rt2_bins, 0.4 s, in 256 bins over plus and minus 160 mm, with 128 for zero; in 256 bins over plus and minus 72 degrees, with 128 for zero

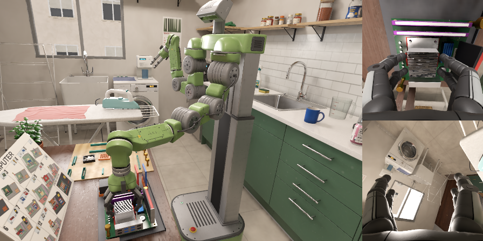R 222 -632 1237, 24 -75 -62, 74 56 -39, 126, tips 18 -74 147, 18 74 147, -18 74 147, -18 -74 147. L 562 463 814, 0 -1 -100, -100 -7 0, 67, tips 18 42 146, 18 -41 146, -18 -41 146, -18 41 146. Base. Camera 565 1117 1381, -28 -90 -34, -96 28 4

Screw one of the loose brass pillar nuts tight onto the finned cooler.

0 128 128 128 128 128 128 0 128 128 128 128 128 128 128 128 128 128 128 128 128 128 150 128 128 128 119 128 128 128 128 128 128 128 128 128 128 128 128 128 128 128
